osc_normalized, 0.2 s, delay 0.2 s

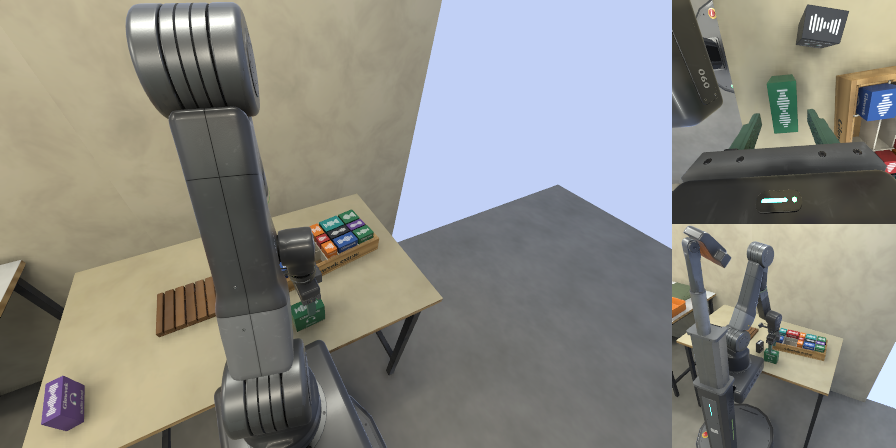R 282 -131 112, 1 0 -100, 100 1 1, 66. Base. Camera -96 -37 769, 64 -32 -70, -44 -90 0

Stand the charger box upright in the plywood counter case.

[0.006, -0.003, -0.125, 0.000, 0.000, 0.000, -0.20, 0.000, 0.000, 0.000]
